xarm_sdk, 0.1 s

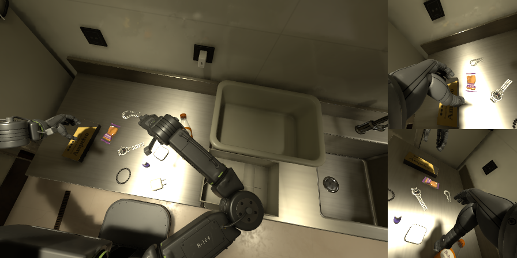R 481 -129 996, -1 -1 -100, 56 83 -1, 81, tips 13 -19 98, 18 95 101, 3 96 101, -11 97 99, -23 91 83. L 439 151 996, -3 -35 -94, -94 -31 15, 55, tips 12 -7 105, 18 -74 105, 3 -76 105, -10 -75 102, -23 -76 91. Base. Camera 251 -302 1666, 38 2 -92, 17 -98 5
right.set_servo_cartesian([480.7, -128.8, 996.4, -179.5, 0.0, 145.8])
right.set_gripper_position(850)
right.move_thumb(12.7, -19.3, 98.4)
right.move_index(17.7, 94.7, 100.6)
right.move_middle(3.2, 96.2, 101.1)
right.move_ring(-10.5, 96.7, 98.6)
right.move_little(-22.7, 91.3, 83.3)
left.set_servo_cartesian([438.5, 151.3, 995.8, 171.0, -18.4, -68.8])
left.set_gripper_position(579)
left.move_thumb(12.4, -7.5, 104.8)
left.move_index(17.8, -74.3, 105.4)
left.move_middle(3.4, -75.6, 105.3)
left.move_ring(-10.2, -74.7, 102.3)
left.move_little(-23.5, -75.7, 91.1)
base.move(0.0, 0.0, 0.0)

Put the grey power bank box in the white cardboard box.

right.set_servo_cartesian([486.3, -51.7, 968.8, -180.0, 0.0, 151.8])
right.move_thumb(12.7, -17.3, 99.4)
right.move_index(17.8, 94.9, 100.2)
right.move_middle(3.2, 97.2, 101.1)
right.move_ring(-10.6, 96.5, 98.8)
right.move_little(-23.3, 93.6, 81.3)
left.set_servo_cartesian([413.4, 185.5, 978.2, 156.8, -19.9, -45.5])
left.set_gripper_position(583)
left.move_thumb(12.6, -5.4, 104.7)
left.move_index(17.9, -73.1, 105.4)
left.move_middle(3.4, -73.6, 105.4)
left.move_ring(-10.2, -74.4, 102.4)
left.move_little(-23.5, -75.8, 91.1)
base.move(-0.1, -0.1, 0.0)
